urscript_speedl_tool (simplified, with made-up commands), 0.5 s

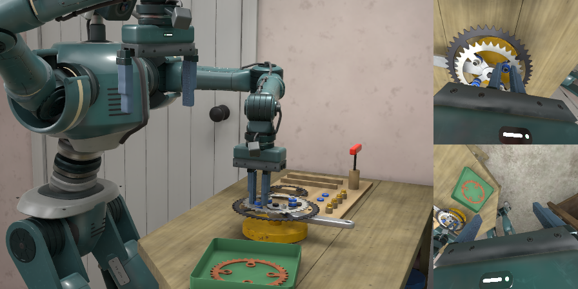R -91 133 996, 0 100 1, -74 0 -67, 110. L 100 401 1369, 0 100 0, -90 0 43, 18. Base. Camera 1339, 0 20 98, 100 -1 0

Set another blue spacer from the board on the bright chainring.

right: speedl(in_tool([0.000, 0.000, 0.000, 0.00, 0.00, 0.00]), a=5)
right: rq_move(0)
left: speedl(in_tool([-0.001, 0.000, -0.005, 0.00, 0.00, 0.00]), a=5)
left: rq_move(178)
set_base([0.000, 0.000, 0.000])
